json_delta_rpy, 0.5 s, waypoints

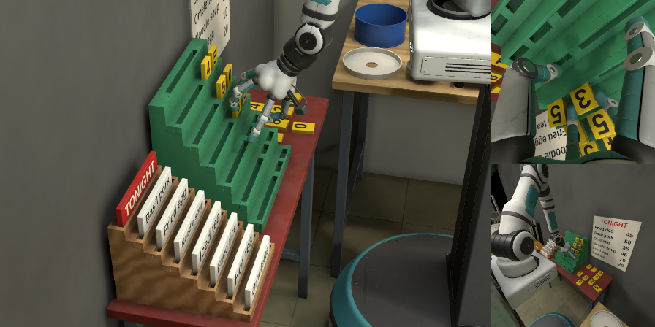R 522 146 180, 57 -5 -82, 81 -9 58, 66, tips 0 -39 146, 98 -32 141, 26 33 146, -26 33 146, -98 -32 141. Base. Camera 287 1773 1191, 12 -81 -58, -99 -14 -1

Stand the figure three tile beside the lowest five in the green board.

{"arm": {"position": {"x": 0.0, "y": 0.0, "z": -0.1}, "grip": 0.38, "thumb": {"thumb_x": 0.0, "thumb_y": -0.6, "thumb_z": -0.1}, "index": {"index_x": 6.0, "index_y": -1.9, "index_z": -4.5}, "middle": {"middle_x": -2.7, "middle_y": -0.8, "middle_z": 0.6}, "ring": {"ring_x": 2.3, "ring_y": -0.6, "ring_z": -0.9}, "little": {"little_x": -5.9, "little_y": -1.9, "little_z": -4.4}}, "base": {"forward": 0.0, "left": -0.5, "turn_left": 0.0}}
